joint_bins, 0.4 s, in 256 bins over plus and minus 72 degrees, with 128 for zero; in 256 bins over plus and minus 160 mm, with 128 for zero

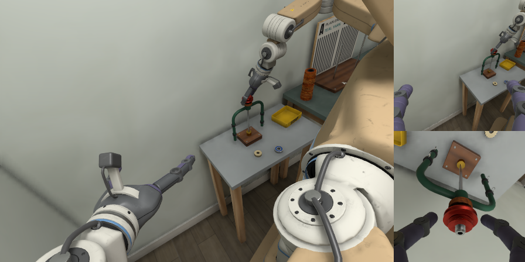R joints 108 33 -110 114 -68 -15 74, 456 -222 244, 42 3 -91, -8 100 0, 60, tips 0 -38 146, 0 38 146. L joints 69 123 -56 136 -17 37 -172, 309 331 479, 60 -69 -40, -75 -66 1, 126, tips 0 75 146, 0 -74 147. Torso joints 515. Base. Camera 29 421 779, 59 -46 -66, -73 -66 -19

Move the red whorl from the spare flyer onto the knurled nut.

128 128 128 128 128 128 128 107 128 132 128 128 124 128 128 128 128 128 128 128 128 255 128 128 128 128 128 128 128 128 128 128
